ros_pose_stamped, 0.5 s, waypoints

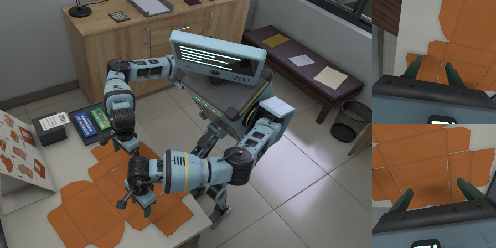R 562 -55 115, 4 1 -100, 5 -100 -1, 110. L 652 160 120, 1 0 -100, -1 -100 0, 60. Base. Camera 955 610 1081, -52 -48 -71, -73 68 8
right_pose: {position: {x: 0.5622, y: -0.0549, z: 0.1147}, orientation: {x: -0.999, y: -0.027, z: -0.021, w: 0.006}}
right_gripper: {position: 0.1100}
left_pose: {position: {x: 0.6519, y: 0.1604, z: 0.1195}, orientation: {x: 1.000, y: -0.004, z: 0.003, w: 0.002}}
left_gripper: {position: 0.0598}
base: {forward: 0.0000, left: 0.0000, turn_left: 0.000}

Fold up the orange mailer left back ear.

right_pose: {position: {x: 0.5572, y: -0.0594, z: 0.1143}, orientation: {x: -1.000, y: -0.001, z: 0.002, w: -0.001}}
left_pose: {position: {x: 0.6519, y: 0.1606, z: 0.1189}, orientation: {x: 1.000, y: -0.004, z: 0.003, w: 0.002}}
base: {forward: -0.0001, left: 0.0000, turn_left: 0.000}
